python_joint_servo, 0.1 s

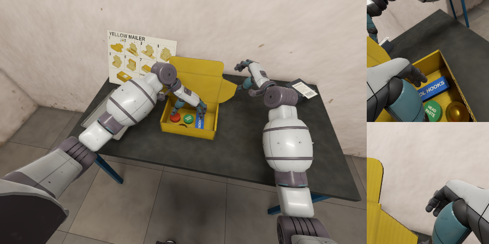R joints 29 14 -9 98 37 -40 6, 806 -114 986, 47 51 -72, 83 1 55, 73, tips 21 11 153, 30 104 155, 6 105 154. L joints 42 27 -34 94 64 -82 -48, 639 96 861, -1 6 -100, -14 99 6, 119, tips 21 14 152, 30 -130 154, 6 -130 154. Torso joints 549. Base. Head 11 54. Camera 126 14 1518, 57 12 -81, 20 -98 0
right.servo_j([0.514, 0.238, -0.157, 1.715, 0.654, -0.697, 0.111])
right.gripper.move(0.073)
right.move_thumb(0.021, 0.011, 0.153)
right.move_index(0.030, 0.104, 0.155)
right.move_middle(0.006, 0.105, 0.154)
left.servo_j([0.735, 0.479, -0.587, 1.638, 1.123, -1.436, -0.835])
left.gripper.move(0.119)
left.move_thumb(0.021, 0.014, 0.152)
left.move_index(0.030, -0.130, 0.154)
left.move_middle(0.006, -0.130, 0.154)
torso.move(0.549)
base.move(0.000, 0.000, 0.000)
head.move(0.200, 0.950)

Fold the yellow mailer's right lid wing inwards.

left.servo_j([0.737, 0.479, -0.589, 1.637, 1.114, -1.437, -0.825])
left.gripper.move(0.117)
left.move_thumb(0.021, 0.007, 0.153)
left.move_index(0.030, -0.125, 0.155)
left.move_middle(0.006, -0.127, 0.154)
